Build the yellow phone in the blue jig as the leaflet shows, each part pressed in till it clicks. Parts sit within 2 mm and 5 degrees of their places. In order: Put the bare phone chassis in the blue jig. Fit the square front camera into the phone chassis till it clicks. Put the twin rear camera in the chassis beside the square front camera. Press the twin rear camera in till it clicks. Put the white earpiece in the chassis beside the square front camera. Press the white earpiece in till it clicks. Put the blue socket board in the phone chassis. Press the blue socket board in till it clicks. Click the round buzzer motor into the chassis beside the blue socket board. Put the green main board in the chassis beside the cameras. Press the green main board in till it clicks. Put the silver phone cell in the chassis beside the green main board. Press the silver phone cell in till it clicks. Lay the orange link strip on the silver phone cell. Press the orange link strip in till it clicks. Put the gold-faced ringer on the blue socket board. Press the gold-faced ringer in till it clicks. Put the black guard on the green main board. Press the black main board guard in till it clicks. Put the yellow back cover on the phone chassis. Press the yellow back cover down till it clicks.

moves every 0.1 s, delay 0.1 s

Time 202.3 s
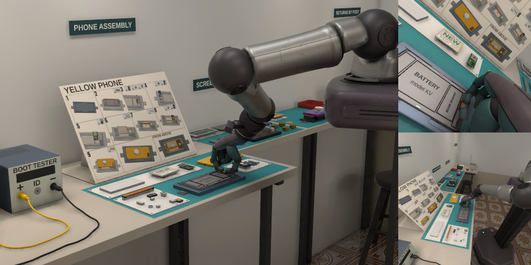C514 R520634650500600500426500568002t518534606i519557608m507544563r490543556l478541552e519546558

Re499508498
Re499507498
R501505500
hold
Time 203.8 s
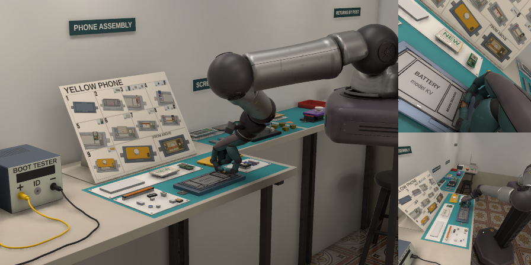C514 R520634650499600500426499568002t518534605i519558606m507545563r490543556l478541551e518549557

R500504500
R500498500
R500497500
hold
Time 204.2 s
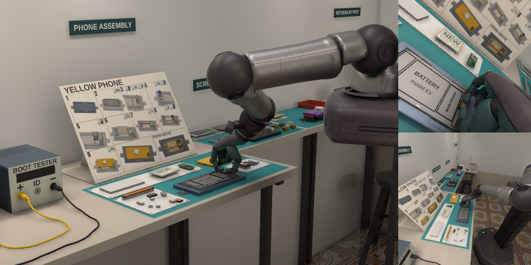C514 R520634650500600500426500567002t518534606i519557608m507545562r490543556l478542551e518548557

hold
hold
R501499500
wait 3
R500500499
hold
hold
Rt501513492i502488492
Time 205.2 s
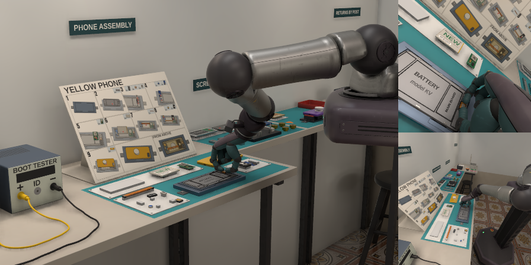C514 R520633649500600500426500567002t518534607i519556609m507545562r490543556l478542551e518548557

Rt500505498i500495498
Rt500499500i500501500
Rt501497500i501503500
Rt501494501i500505500
Rt501497500i500506500m500499502r500499501l500499501
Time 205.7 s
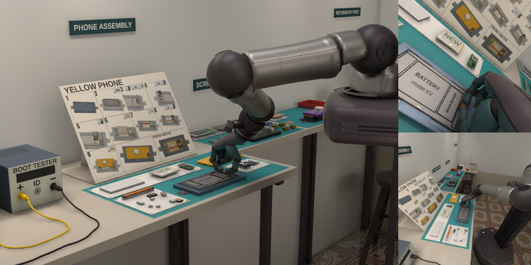C514 R520633649500600500426500567005t518532607i519558608m507545562r490543556l478542551e518548556

Rt499500499m500499505r500500503l500500503
Ri499502499m500499506r500500504l501498505
Rm500500506r500499503l500499503
Rm500500506r500497504l501497504
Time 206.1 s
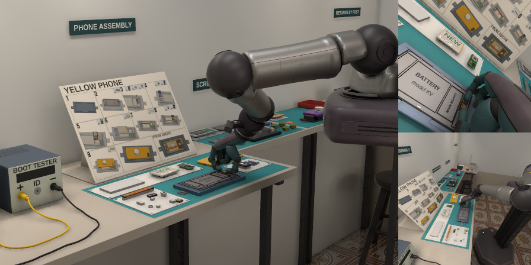C514 R520633649500600500426500567008t517531606i518563608m507544568r490543560l478541555e518548556

Rm500499505r500498504l501499504
Rr500499505l501499503
Rr500500502l500500502
Rr500500502
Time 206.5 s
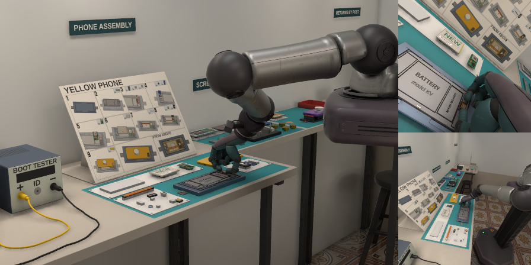C514 R520633649500600500426500567007t517531606i518563608m507543573r490540565l479539559e518548556

Rm499501501
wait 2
R496491497500499500500t499492501i499508500
R489483491500495500500
R476477481500486500500t500493500
